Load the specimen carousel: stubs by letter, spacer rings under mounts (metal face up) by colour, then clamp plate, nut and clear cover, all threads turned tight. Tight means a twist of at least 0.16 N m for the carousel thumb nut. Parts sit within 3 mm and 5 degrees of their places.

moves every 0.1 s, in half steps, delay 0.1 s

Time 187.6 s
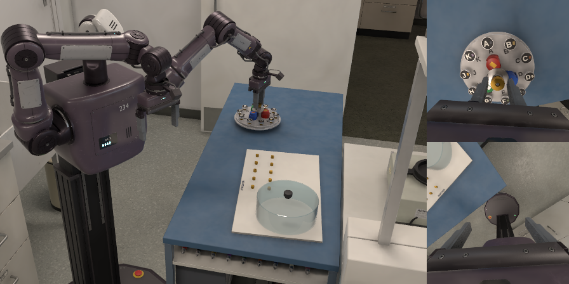C531 R464687577500600500430500429110e385614553 L552748745500600500455499411037e507644686

L499496499501396499500
L497496500500394500500
L497498500500394500500
L497500500500394500500
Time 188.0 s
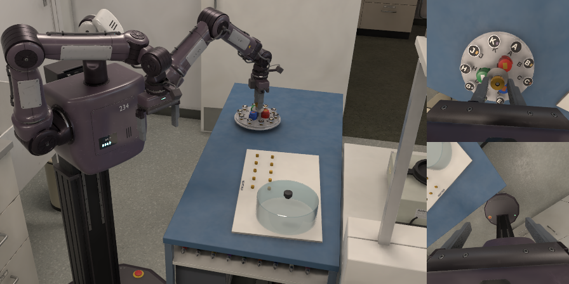C531 R464687577500600500430500429110e385614553 L552748745500600500534500406037e502641690

L497498500500394500500
L497498500500396500500
L497498500501396501500
L497498500501394501500
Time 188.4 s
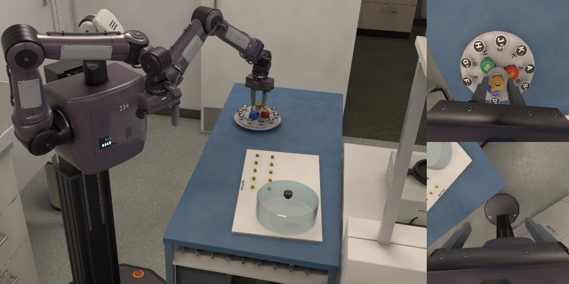C531 R464687577500600500430500429110e385614553 L552748745500600500592500460037e496640695

L497498500500394500500
L497498500500394500500
L497498500500394500500
L497498500500394500500e492516520
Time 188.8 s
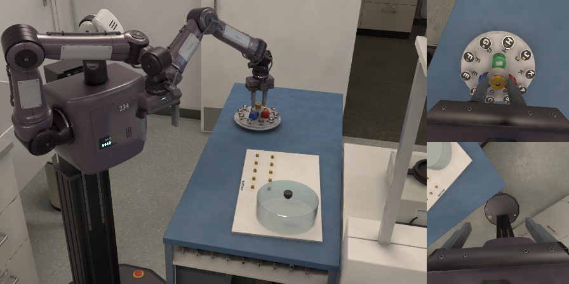C531 R464687577500600500430500429110e385614553 L552748745500600500587500549037e491643702

L497498500500396500500
L497498500500402500500
L497498500500440500500
L497498500500480500500
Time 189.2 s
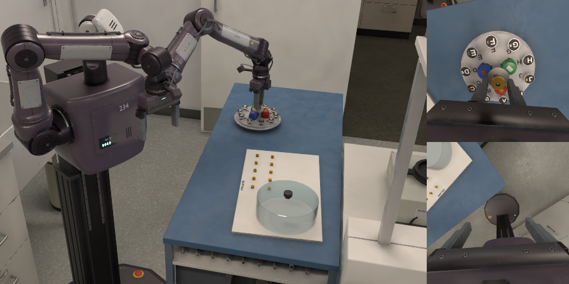C531 R464687577500600500430500429110e385614553 L552748744500600500541500591037e489646706

hold
hold
L497498500500500500463
hold
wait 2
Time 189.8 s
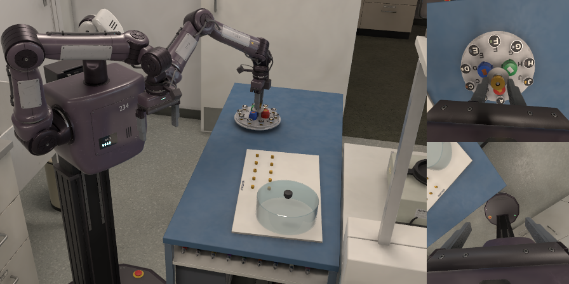C531 R464687577500600500430500429110e385614553 L552748745500600500538500593036e489647706

hold
hold
L497498500500524500500
L497498500500568500500
